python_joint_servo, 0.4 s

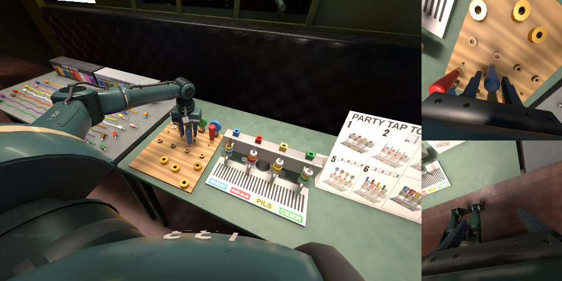R joints 9 111 13 121 -61 97 -147, 309 -368 384, 0 0 -100, 0 -100 0, 110. L joints 67 57 -78 75 80 -79 -137, 508 405 92, 0 0 -100, -41 91 1, 45. Torso joints 435. Base. Head 32 45. Camera 99 43 586, 60 37 -71, 52 -85 0
right.servo_j([0.152, 1.938, 0.219, 2.111, -1.063, 1.687, -2.559])
right.gripper.move(0.110)
left.servo_j([1.164, 0.990, -1.368, 1.314, 1.388, -1.385, -2.394])
left.gripper.move(0.045)
torso.move(0.435)
base.move(0.000, 0.000, 0.000)
head.move(0.551, 0.786)

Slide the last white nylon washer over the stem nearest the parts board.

right.servo_j([0.152, 1.937, 0.218, 2.113, -1.064, 1.686, -2.557])
left.servo_j([1.254, 1.080, -1.354, 1.436, 1.374, -1.430, -2.387])
left.gripper.move(0.031)
head.move(0.550, 0.786)
